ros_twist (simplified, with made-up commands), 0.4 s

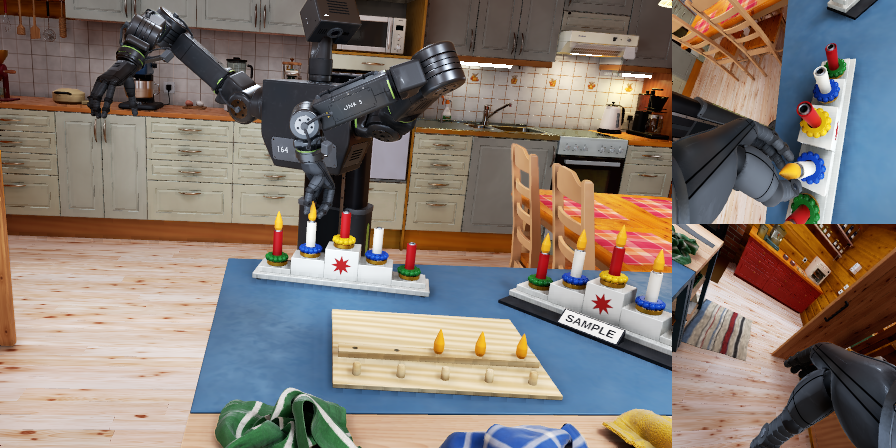R 493 -283 336, 0 0 -100, 100 0 0, 81, tips 13 -10 103, 18 89 104, 3 90 105, -11 90 102, -24 88 86. L 379 164 157, 35 -12 -93, 88 -30 37, 20, tips 12 -22 104, 20 -55 105, 5 -53 103, -8 -36 47, -18 -35 43. Base. Camera 1519 724 480, -88 -39 -26, -42 91 7

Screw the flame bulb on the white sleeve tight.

right_twist: {linear: {x: 0.000, y: 0.000, z: 0.000}, angular: {x: 0.00, y: 0.00, z: 0.00}}
right_gripper: {position: 0.081}
right_thumb: {thumb_x: 0.000, thumb_y: 0.000, thumb_z: 0.000}
right_index: {index_x: 0.000, index_y: 0.000, index_z: 0.000}
right_middle: {middle_x: 0.000, middle_y: 0.000, middle_z: 0.000}
right_ring: {ring_x: 0.000, ring_y: 0.000, ring_z: 0.000}
right_little: {little_x: 0.000, little_y: 0.000, little_z: 0.000}
left_twist: {linear: {x: 0.005, y: -0.008, z: -0.002}, angular: {x: 0.01, y: -0.01, z: 1.91}}
left_gripper: {position: 0.027}
left_thumb: {thumb_x: 0.000, thumb_y: 0.006, thumb_z: -0.001}
left_index: {index_x: 0.000, index_y: -0.012, index_z: 0.002}
left_middle: {middle_x: 0.000, middle_y: -0.010, middle_z: 0.005}
left_ring: {ring_x: 0.000, ring_y: 0.006, ring_z: 0.013}
left_little: {little_x: -0.001, little_y: 0.003, little_z: 0.008}
cmd_vel: {linear: {x: 0.000, y: 0.000}, angular: {z: 0.000}}
